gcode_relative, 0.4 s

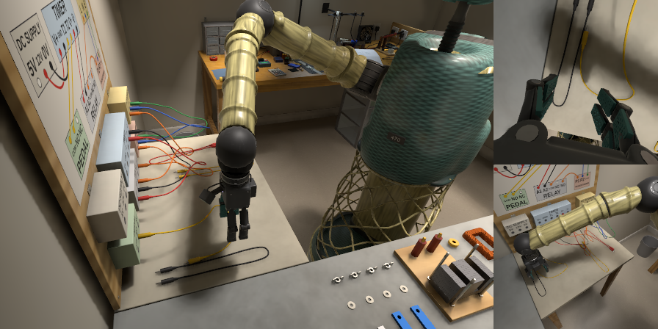R 845 -119 111, 3 -2 -100, -45 -89 0, 71. Base. Camera 1171 255 676, -56 -57 -61, -73 69 3

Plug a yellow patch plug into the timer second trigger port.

G91 G1 X-57.9 Y53.7 Z-32.1 A0.2 B0.5 C0.0 S77.7
